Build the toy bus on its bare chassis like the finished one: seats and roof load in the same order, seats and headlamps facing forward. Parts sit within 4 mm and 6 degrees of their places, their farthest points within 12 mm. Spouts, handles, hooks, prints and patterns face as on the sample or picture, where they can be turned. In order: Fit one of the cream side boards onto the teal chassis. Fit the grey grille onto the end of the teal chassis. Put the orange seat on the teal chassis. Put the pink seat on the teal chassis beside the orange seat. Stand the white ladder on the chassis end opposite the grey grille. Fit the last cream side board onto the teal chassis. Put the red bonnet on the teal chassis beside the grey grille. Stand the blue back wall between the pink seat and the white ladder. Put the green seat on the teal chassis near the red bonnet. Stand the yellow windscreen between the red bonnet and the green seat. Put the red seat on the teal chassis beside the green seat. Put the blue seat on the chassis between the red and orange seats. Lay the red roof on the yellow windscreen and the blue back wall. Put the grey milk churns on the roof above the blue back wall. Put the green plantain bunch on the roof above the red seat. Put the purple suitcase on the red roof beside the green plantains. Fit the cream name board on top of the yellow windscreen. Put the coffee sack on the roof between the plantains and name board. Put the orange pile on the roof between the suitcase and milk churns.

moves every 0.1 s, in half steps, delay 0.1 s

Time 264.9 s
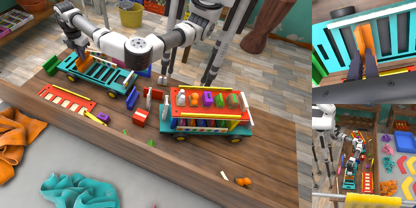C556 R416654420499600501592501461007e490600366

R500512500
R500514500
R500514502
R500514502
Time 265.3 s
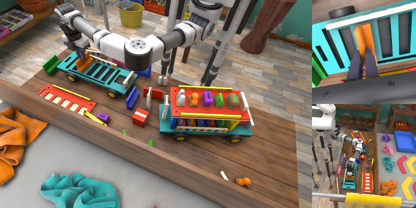C556 R416656420499600501592501461007e490601366

hold
R500508500
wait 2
R500504502500500500510
R500500502500500500508
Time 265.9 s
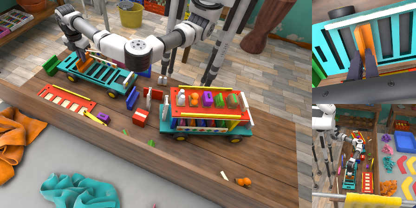C556 R416657420499600501592501461007e490601366

R500498502
hold
hold
hold
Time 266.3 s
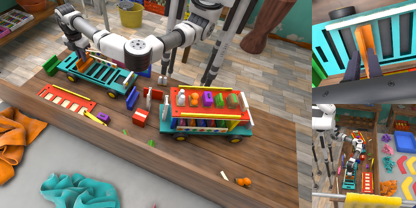C556 R416656420499600501592501461015e490601366

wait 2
R502482500500498500500
R506464500500494500500
R512456504500488500500e504482498
R518460509500480500508e506484496
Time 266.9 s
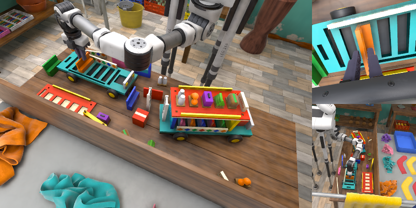C556 R417653420499600501593501462015e490599366

R524470511500472498500e506490494
R528482513500466500500e508490492
R533496515500462500500
R535502515500460500500
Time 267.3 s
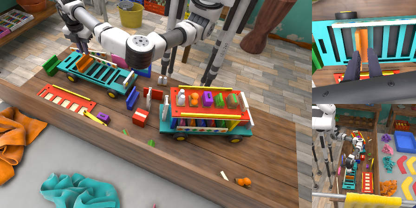C556 R421646422500600501598501481015e492596365

R533502517500460500500
R533504517500460500500
R533508517502460500500
R533510515502460498500
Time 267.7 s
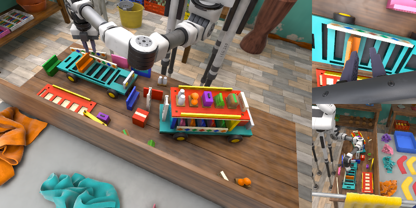C556 R429647426499600500600501510023e494595363

R533510515500460498500
R533510517500460500500
R535510517500460500500
R535510515500460500500
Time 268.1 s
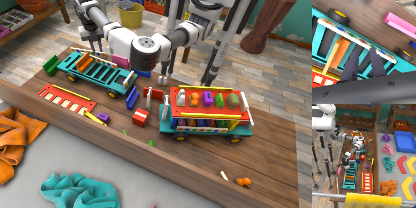C556 R436649429500600501592500538023e496595361

R533512515500460500500
R533512517502460500500
R533512517502460500500
R533512515500460498500
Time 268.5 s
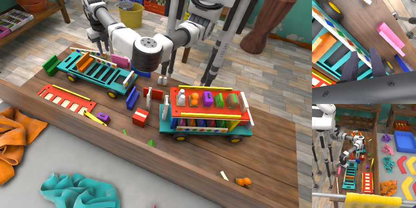C556 R443651433499600501577500563023e498594359

R533512515500460498500
R533512517500462500500
R533512517500462500500
R531512515500464500500
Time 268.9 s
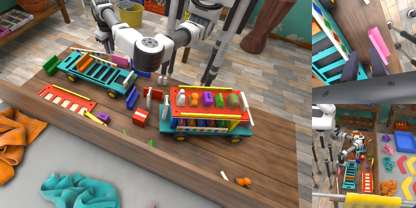C556 R450654436500600501556499583023e499594359

R528512513500468500500
R522512511500474500500
R516510507500482500500
R510508504500488500500
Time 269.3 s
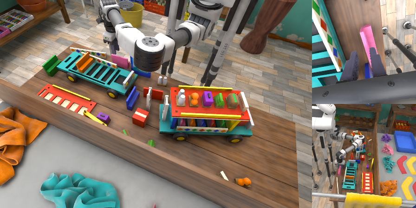C556 R456656439500600501535499594023e500593359

hold
hold
hold
hold
R506512498
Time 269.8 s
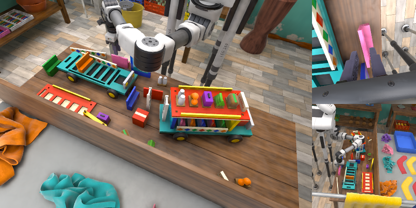C556 R457657440500600501530499595023e500593359

R512528496500502500500
R512542496e502528494
R508550496
R504548498
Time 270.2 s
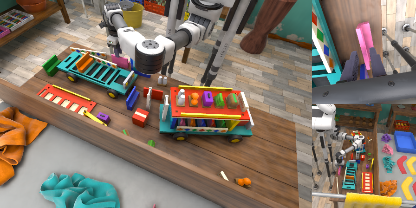C556 R459662439500600501531499595023e500596358

R500538500
R500526500
R500516500
R500508500
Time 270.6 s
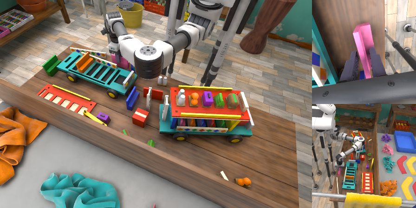C556 R460671439500600501531499595023e500601358

hold
hold
R500500500500500498477
hold
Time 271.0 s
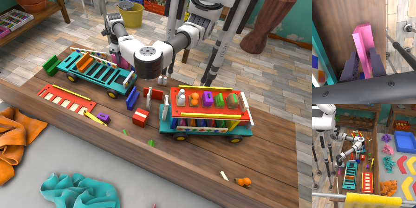C556 R460672439500600501531499595023e499601358

hold
hold
hold
hold
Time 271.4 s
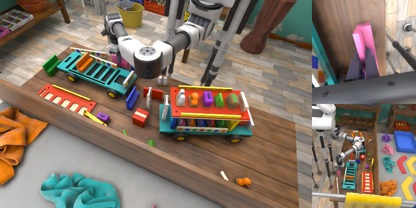C556 R460672439501600501531499595008e499601358

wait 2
R500482500500502502500
R496462498500504502500
R488440496500510500500
R478428493500518498500
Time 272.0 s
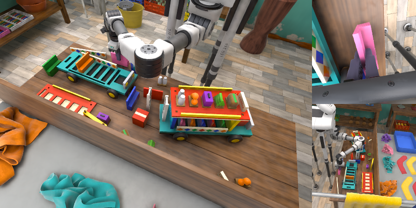C556 R459667439500600501533499594008e500599357

R468424491500528500500
R462428489500536500500
R458432488500538500500
R456438488500538500500
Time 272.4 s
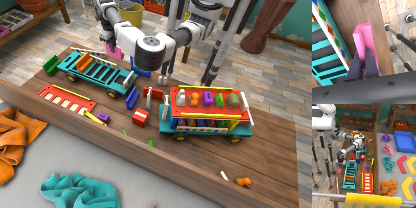C556 R452651437500600501553499585008e500592358

R457448486500538500500
R457458486498538500500
R457470486500540500500
R456476488500540500500
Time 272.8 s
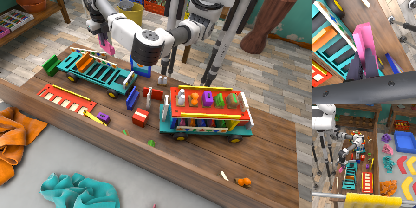C556 R443641434500600501574499567008e498589361

R457480486500538500500e483508513
R456482488500538500500
R458484488500540500500
R457484486500540502500
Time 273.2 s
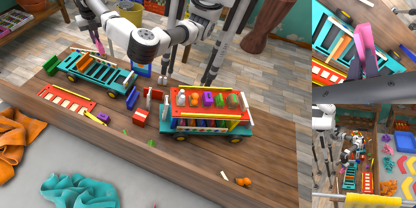C556 R434637431501600501590499543008e495590364

R459486486500538502500
R458490488498538500500
R456492488498538500500
R456494488500540500500
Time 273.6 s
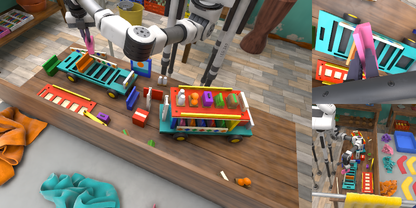C556 R425634429500600500599499516008e491590367

R459496486500540500500
R459500486500538500500
R458506488500538500500
R458516488500538500500
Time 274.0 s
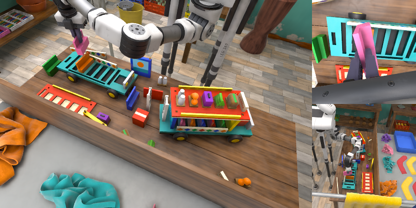C556 R416633426501600501599499488008e487591371

R462536491500534502500
R468554493500528502500
R478562493500520500500
R486562495500514500500
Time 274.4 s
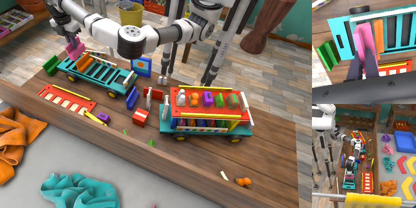C556 R409642424500600500594500465008e484595374

R492548498
R498532500500504500500
R500514500
hold
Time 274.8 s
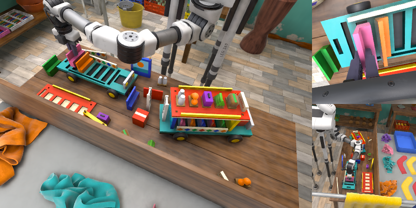C556 R407651423500600500592500460008e483600374

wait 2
R500502500
R500506502
R498510502
R498512504500500502500
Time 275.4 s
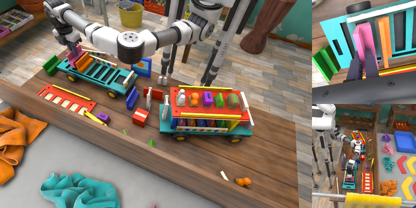C556 R407652424500600500592500461008e483600374

R498512502
R500510502
R500510502
R498510502
